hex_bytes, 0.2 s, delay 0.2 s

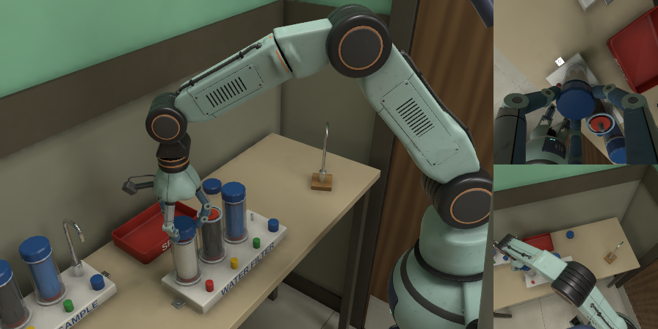R -150 622 738, 0 100 0, 25 0 97, 50, tips 0 -33 146, 30 17 146, -28 16 146. Base. Camera 1619, -1 54 84, 100 2 0

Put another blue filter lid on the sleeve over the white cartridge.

8017FE8047FA807D6AC04800800800800800800800800800800800800
